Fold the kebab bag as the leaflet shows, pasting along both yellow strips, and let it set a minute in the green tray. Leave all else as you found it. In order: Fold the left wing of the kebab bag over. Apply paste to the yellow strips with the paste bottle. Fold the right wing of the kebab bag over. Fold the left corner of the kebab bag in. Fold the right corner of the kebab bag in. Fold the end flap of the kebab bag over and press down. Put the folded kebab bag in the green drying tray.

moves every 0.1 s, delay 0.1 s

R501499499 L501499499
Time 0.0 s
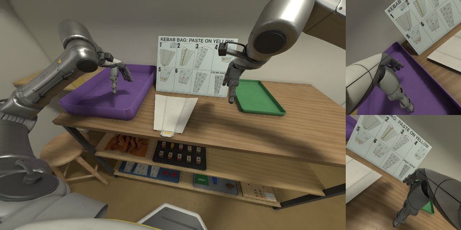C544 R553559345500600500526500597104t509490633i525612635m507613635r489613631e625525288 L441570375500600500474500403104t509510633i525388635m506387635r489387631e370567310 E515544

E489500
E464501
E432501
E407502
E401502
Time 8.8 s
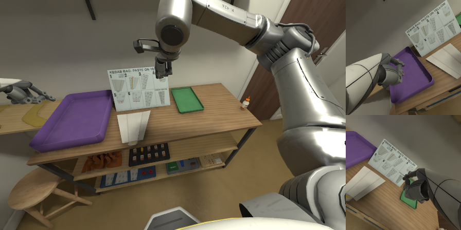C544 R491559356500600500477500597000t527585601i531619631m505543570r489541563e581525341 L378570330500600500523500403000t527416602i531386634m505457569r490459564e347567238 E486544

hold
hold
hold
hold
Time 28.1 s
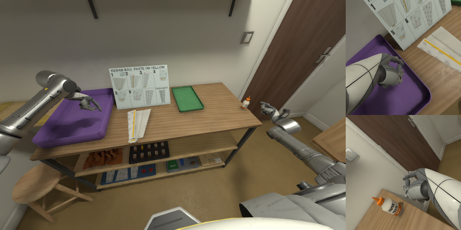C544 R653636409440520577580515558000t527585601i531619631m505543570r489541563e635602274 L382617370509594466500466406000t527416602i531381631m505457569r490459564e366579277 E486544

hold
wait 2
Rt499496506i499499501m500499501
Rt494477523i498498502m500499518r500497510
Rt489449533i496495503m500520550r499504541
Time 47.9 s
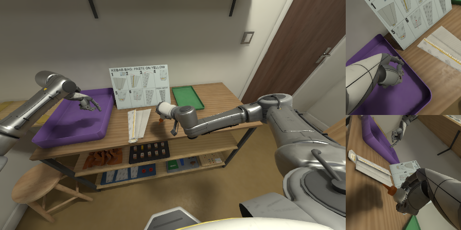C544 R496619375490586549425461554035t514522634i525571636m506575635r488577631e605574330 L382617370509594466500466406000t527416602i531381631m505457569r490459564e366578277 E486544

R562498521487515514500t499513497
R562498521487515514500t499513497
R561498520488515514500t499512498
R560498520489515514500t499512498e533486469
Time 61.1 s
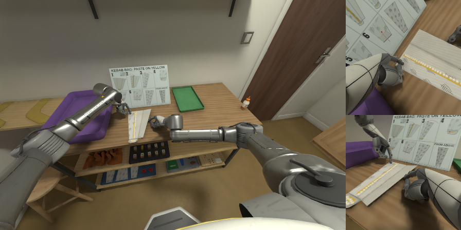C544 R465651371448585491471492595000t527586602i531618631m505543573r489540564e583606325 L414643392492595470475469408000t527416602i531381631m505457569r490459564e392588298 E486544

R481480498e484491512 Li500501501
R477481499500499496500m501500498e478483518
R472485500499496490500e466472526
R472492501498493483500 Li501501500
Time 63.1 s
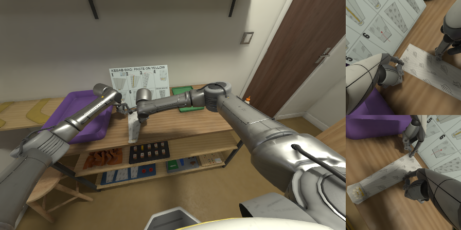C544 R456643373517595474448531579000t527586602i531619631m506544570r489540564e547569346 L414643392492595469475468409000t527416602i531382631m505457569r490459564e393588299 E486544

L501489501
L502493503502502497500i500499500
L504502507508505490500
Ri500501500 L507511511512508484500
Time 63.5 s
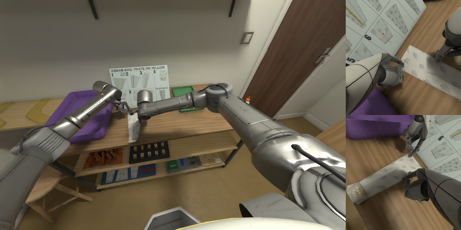C544 R456643373515596475447529580000t527586602i531619631m506544570r489540564e548570346 L414640393494595470473470409000t527416602i531382631m505457569r490459564e392588299 E486544

Ri499500500 L509515512514509482500i500499500
L509515508512508485500
R503511498i499500500 L505515501
Ri500502499 L503511493
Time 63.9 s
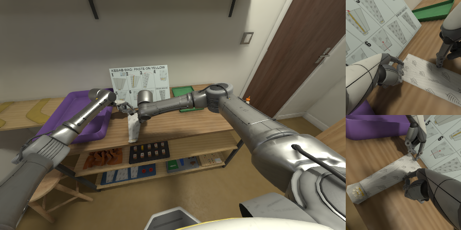C544 R456643373515596475447529580000t527586602i531619632m506544570r489540564e548570346 L419646397512598486458492410000t527416602i531381631m505457569r490459564e392594295 E486544

L503505487
L504502481i501500499
L504501477i501502500
Ri499497501 L505501473e483508479
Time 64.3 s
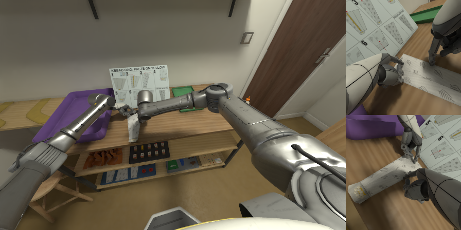C544 R456644373515596475447529580000t527586602i532624629m506544570r489540564e548570346 L420648391513598487458493409000t527416602i531379630m505457569r490459564e387598288 E486544

Ri499496502 L505501470
Ri499494502 L506501466i500502501
L506501464
Ri499493503 L507501463
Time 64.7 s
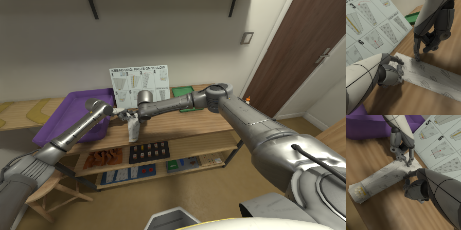C544 R456644373515596475447529580000t527586602i532624629m506544570r489540564e548570346 L422648377513598488458494409000t527416602i532380631m505457569r490459564e379603277 E486544

Ri499493503 L508501462i499502501
Ri499492503 L508501461
Ri498491503 L507501461i499503501
Ri498490503 L507501462i500503501
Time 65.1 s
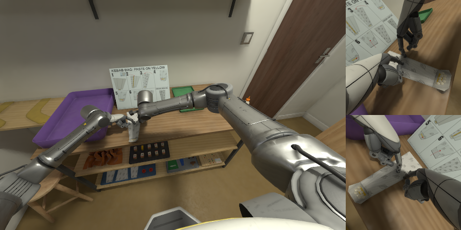C544 R456644373515596475447529580000t527586602i532623629m506544570r489540564e548570346 L425648362513598488458494409000t527416602i531380631m505457569r490459564e373607265 E486544

L507501464
Ri498488505 L506501466i500503501
Ri498487505 L506501469
L506500472
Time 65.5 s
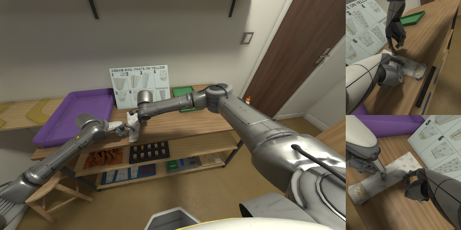C544 R456644373515596475447529580000t527586602i531623629m506544570r489540564e548570346 L427648349513598488458494409000t527416602i531381631m505457569r490459564e369609254 E486544

Ri498488504 L505500476
Ri498488505 L502494481
Ri498487505 L498482487
Ri498486505 L492477490497506504500i500499500
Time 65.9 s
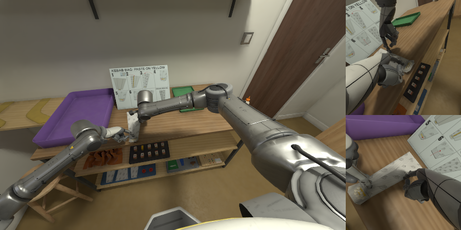C544 R456644374515596475447529580000t527586602i531622630m506544570r489540564e548570346 L429647340513598487458494409000t527416602i531383632m505457569r490459564e366608249 E486544

Ri498485505 L484481489494516512500
L479490487492524518500i500498499
Ri498484505 L478497486491527521500
L483501489493521517500
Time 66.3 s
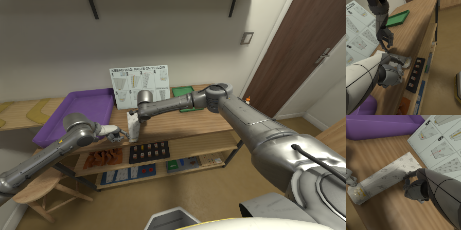C544 R456644374515596476447529580000t527586602i531621630m506544570r489540564e548570346 L420641334486597479438475426000t527416602i531382631m505457569r490459564e361595255 E486544

Ri498484505 L492500494496511509500
Ri498484505
Ri498483505
hold
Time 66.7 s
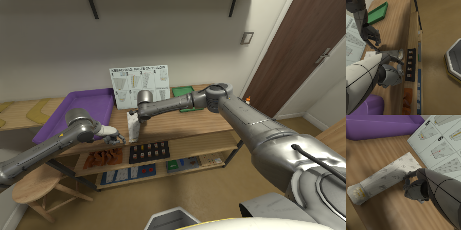C544 R456644374515596476447529580000t527586602i531620631m506544570r489540564e548570346 L417641332477595477433468433000t527416602i531381631m505457569r490459564e360592257 E486544

Ri498483505 L501500500
Ri498482505
L502501501
Ri497482505
hold
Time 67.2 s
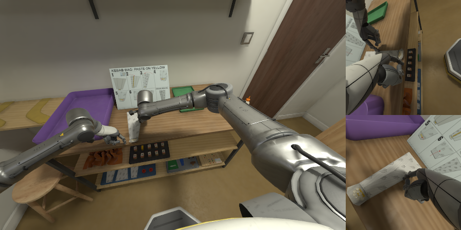C544 R456644374515596476447529580000t527586602i531619631m506544570r489540564e548570346 L417641333477595477433468433000t527416602i531381631m505457569r490459564e361593258 E486544

Ri497482505
hold
L502500500
Ri497482504 L506500502500498500500
L511501504500497500500
Ri497482504 L511500505500497500500
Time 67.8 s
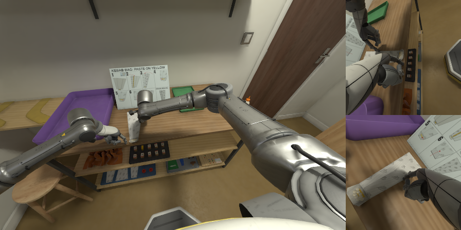C544 R456644374515596476447529580000t527586602i531618631m506544570r489540564e548570346 L419641333478595477435468431000t527416602i531381631m505457569r490459564e362594259 E486544

Ri498482504 L509500504
L507499504
L507499503
L508499504
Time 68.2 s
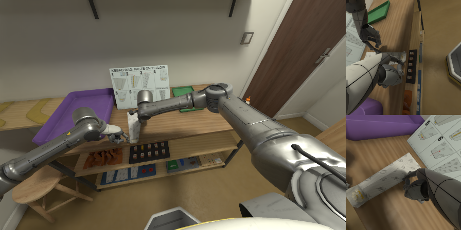C544 R456644374515596476447529580000t527586602i531616631m506544570r489540564e548570346 L422641335478595476436468430000t527416602i531382631m505457569r490459564e364595261 E486544

Ri498483504 L508500504
L505502502
Ri498484504 L502505499
L499510497
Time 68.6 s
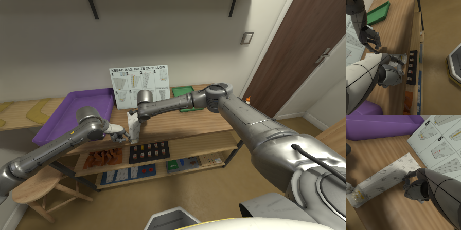C544 R456644374515596476447529580000t527586602i531616631m506544570r489540564e548570346 L424643336478595476436468431000t527416602i531381631m505457569r490459564e365596263 E486544

Ri498485504 L498513497
L498511497
Ri498486505 Li500501501
hold
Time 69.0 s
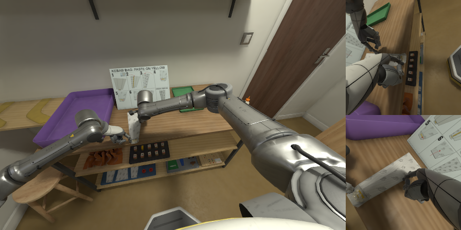C544 R456644374515596475448529580000t527586602i531617632m506544570r489540564e548570346 L423644336480596479435471430000t527416602i531381631m505457569r490459564e364597261 E486544

Ri498487504
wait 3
Ri499488503 L500509498
hold
R504510497i499489503 L500508498
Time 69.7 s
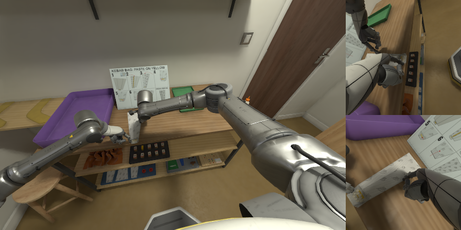C544 R456644374515596476447529580000t527586602i530617632m506544570r489540564e548570346 L423644336481596480435472430000t527416602i531382631m505457569r490459564e364597260 E486544

R503504499i499490503 L501502500
R502496500 L502495501
R501491500 L503489501
R502488497i500495501 L503485501i500499500
R503487491499499499500i501505498 L502487507499499502500
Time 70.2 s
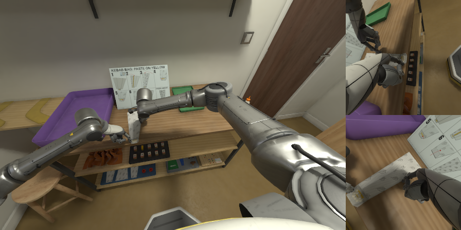C544 R456641373518594472448533579000t527586602i530607635m506544570r489540564e547567345 L424641335479595477435469430000t527416602i531382632m505457569r490459564e364595262 E486544

R506490484500498499500i501509497 L502494517499498501500
R509495474499497499500i501510497 L502500529499496501500
R512497466499495500500 L502501536499495501500
R514497460499493500500e517498501 L502501533499495501500
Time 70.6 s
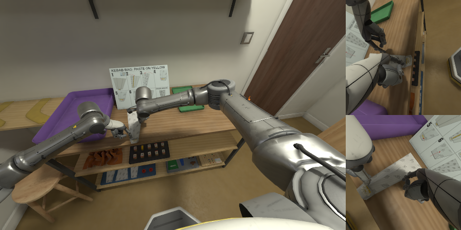C544 R459638363520594473445533577000t527586602i531618631m506544570r489540564e552566346 L424640346479594474439466428000t527416602i531381631m505457569r490459564e369594271 E486544

R515497458500492500500e516497501 L502502525500496501500
R513497460500492500500 L502505513
R512499465499491500500 L501508504
R511501474499487500500 L499512498
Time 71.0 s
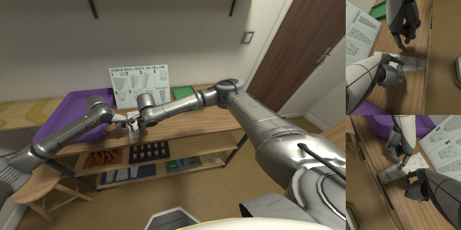C544 R464637348522595476436533570000t527586602i531619631m506544570r489540564e558565346 L425641353479594472442465426000t527416602i531381631m505457569r490459564e373594276 E486544

R511504482500483500500 L498514496
R511507489500479500500 L498512496i500499499
R510509493500477500500
R507508497499479500500 Li500501500
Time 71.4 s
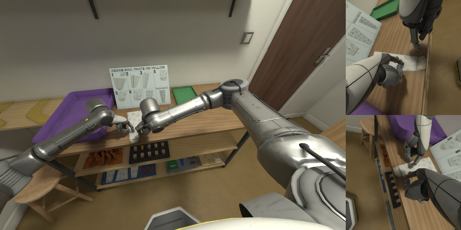C544 R469639344528595484419532550000t527586602i531619631m506544570r489540564e563566347 L424643354481595476441469425000t527416602i532380631m505457569r490459564e372596274 E486544

R504505499499484500500 Li499501500
R502502500500491500500
hold
R501500499
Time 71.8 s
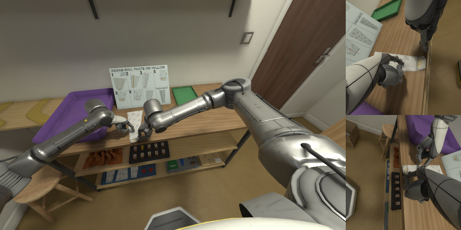C544 R470641343530595488413533537000t527586602i531619631m506544570r489540564e563565346 L424643354482595476441470425000t527416602i532381630m505457569r490459564e371596274 E486544

Li499500501
R500500500
R495500500 Li498502502
R490500499500501500500 Li499501501
